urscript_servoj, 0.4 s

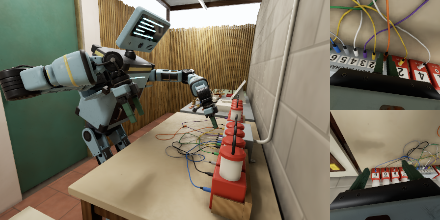R joints 140 94 -98 133 90 -82 25, 394 -394 229, 40 10 -91, -25 97 0, 90. L joints 117 20 -107 82 70 -64 71, 637 96 73, 42 1 -91, -1 100 1, 11. Torso joints 427. Base. Camera 728 -930 413, -37 90 -25, 92 39 3
servoj([2.4377, 1.6403, -1.7046, 2.3217, 1.5750, -1.4247, 0.4445]) # right
rq_move(46) # right
servoj([2.0355, 0.3476, -1.8668, 1.4331, 1.2184, -1.1255, 1.2318]) # left
rq_move(230) # left
set_torso([0.427])
set_base([0.000, 0.000, 0.0000])

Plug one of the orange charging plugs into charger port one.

servoj([2.4371, 1.6405, -1.7053, 2.3209, 1.5754, -1.4236, 0.4432]) # right
servoj([2.0016, 0.3157, -1.8629, 1.3517, 1.2155, -1.0944, 1.1912]) # left
rq_move(255) # left
